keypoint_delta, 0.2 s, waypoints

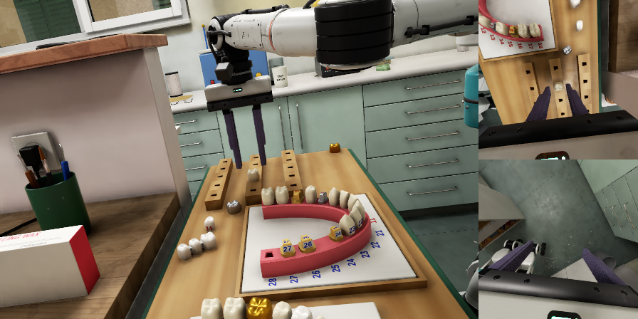R 609 61 1293, 0 100 0, 73 0 69, 128. L -15 240 715, 0 100 0, -100 0 7, 40. Base. Camera 322, -5 31 95, 99 16 0

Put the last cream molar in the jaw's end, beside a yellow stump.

R501501500 L500508500 B500500500
